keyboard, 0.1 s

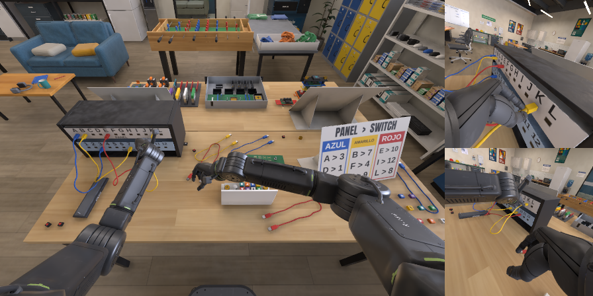R -91 554 325, -41 88 -24, -51 -1 86, 17, tips 12 18 105, 13 60 106, 6 36 62, -8 34 55, -18 32 50. L -319 564 553, 14 57 81, 99 0 -17, 0, tips 12 -31 104, 14 -47 106, 5 -37 55, -8 -35 49, -18 -34 44. Base. Head 0 48. Camera 742, 0 75 67, 100 0 0

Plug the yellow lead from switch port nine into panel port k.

R> d13 f5 s22 e1 j1 L> r2 s4 z11 thumb 0 1 0 index -1 -2 0 middle 0 1 2 little -1 0 0
